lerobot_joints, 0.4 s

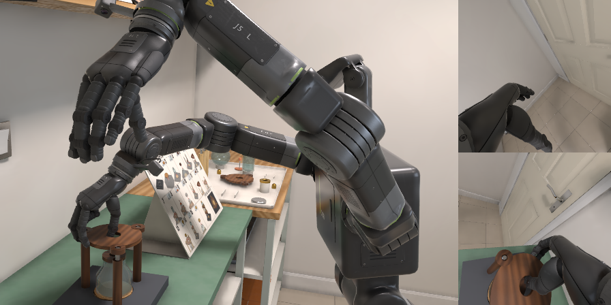R joints 111 3 -97 62 88 -56 28, 626 105 166, 2 1 -100, 81 58 2, 38, tips 15 19 124, 23 73 125, 6 72 125, -11 43 56, -22 41 51. L joints 150 40 -110 51 74 -109 54, 519 483 466, 0 0 -100, -47 -88 0, 96, tips 15 12 123, 21 -106 124, 4 -106 125, -13 -107 122, -28 -104 102. Torso joints 202. Base. Camera 404 1067 597, -5 -97 -23, -100 4 6
{"right_j1.pos": 111.4, "right_j2.pos": 2.7, "right_j3.pos": -96.8, "right_j4.pos": 61.8, "right_j5.pos": 87.9, "right_j6.pos": -56.2, "right_j7.pos": 27.5, "right_grip.pos": 40, "right_thumb_x.pos": 14.6, "right_thumb_y.pos": 19.4, "right_thumb_z.pos": 124.3, "right_index_x.pos": 23.3, "right_index_y.pos": 73.1, "right_index_z.pos": 125.4, "right_middle_x.pos": 6.2, "right_middle_y.pos": 72.5, "right_middle_z.pos": 125.1, "right_ring_x.pos": -10.6, "right_ring_y.pos": 42.6, "right_ring_z.pos": 56.0, "right_little_x.pos": -22.0, "right_little_y.pos": 41.4, "right_little_z.pos": 51.1, "left_j1.pos": 150.3, "left_j2.pos": 40.3, "left_j3.pos": -110.4, "left_j4.pos": 51.0, "left_j5.pos": 74.4, "left_j6.pos": -108.7, "left_j7.pos": 54.5, "left_grip.pos": 100, "left_thumb_x.pos": 15.1, "left_thumb_y.pos": 12.0, "left_thumb_z.pos": 123.1, "left_index_x.pos": 21.1, "left_index_y.pos": -105.7, "left_index_z.pos": 124.2, "left_middle_x.pos": 4.0, "left_middle_y.pos": -106.2, "left_middle_z.pos": 125.3, "left_ring_x.pos": -12.5, "left_ring_y.pos": -106.9, "left_ring_z.pos": 121.6, "left_little_x.pos": -28.1, "left_little_y.pos": -104.4, "left_little_z.pos": 102.2, "t1.pos": 201.6, "forward.pos": 0.0, "left.pos": 0.0, "turn_left.pos": 0.0}

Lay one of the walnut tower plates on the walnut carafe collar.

{"right_j1.pos": 110.5, "right_j2.pos": 2.9, "right_j3.pos": -97.3, "right_j4.pos": 62.5, "right_j5.pos": 86.9, "right_j6.pos": -55.5, "right_j7.pos": 28.3, "right_grip.pos": 25, "right_thumb_x.pos": 15.6, "right_thumb_y.pos": 43.4, "right_thumb_z.pos": 118.3, "right_index_x.pos": 22.1, "right_index_y.pos": 60.4, "right_index_z.pos": 122.6, "right_middle_x.pos": 5.5, "right_middle_y.pos": 61.1, "right_middle_z.pos": 121.3, "right_ring_x.pos": -10.8, "right_ring_y.pos": 42.9, "right_ring_z.pos": 55.6, "right_little_x.pos": -21.2, "right_little_y.pos": 40.6, "right_little_z.pos": 52.0, "left_j1.pos": 150.3, "left_j2.pos": 40.3, "left_j3.pos": -110.4, "left_j4.pos": 51.0, "left_j5.pos": 74.4, "left_j6.pos": -108.7, "left_j7.pos": 54.5, "left_grip.pos": 100, "left_thumb_x.pos": 15.1, "left_thumb_y.pos": 12.0, "left_thumb_z.pos": 123.1, "left_index_x.pos": 21.1, "left_index_y.pos": -105.7, "left_index_z.pos": 124.2, "left_middle_x.pos": 4.0, "left_middle_y.pos": -106.2, "left_middle_z.pos": 125.3, "left_ring_x.pos": -12.5, "left_ring_y.pos": -106.9, "left_ring_z.pos": 121.5, "left_little_x.pos": -28.1, "left_little_y.pos": -104.4, "left_little_z.pos": 102.2, "t1.pos": 201.6, "forward.pos": 0.1, "left.pos": 0.1, "turn_left.pos": 0.0}
